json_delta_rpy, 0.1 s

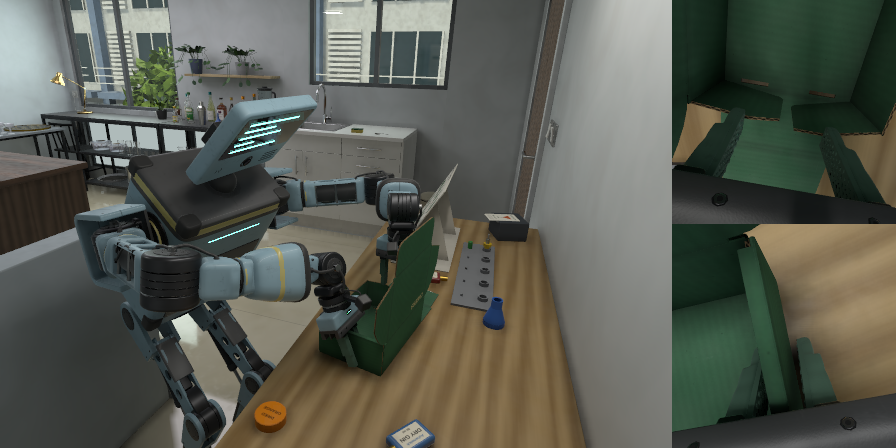R 589 -34 21, 39 4 -92, 9 -100 0, 24. L 557 203 88, 1 0 -100, -100 -3 -1, 66. Base. Camera 992 -672 614, -55 76 -35, 80 59 2

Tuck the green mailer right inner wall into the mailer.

{"right": {"position": {"x": -0.3, "y": -0.5, "z": 2.6}, "grip": 0.32}, "left": {"grip": 0.61}}
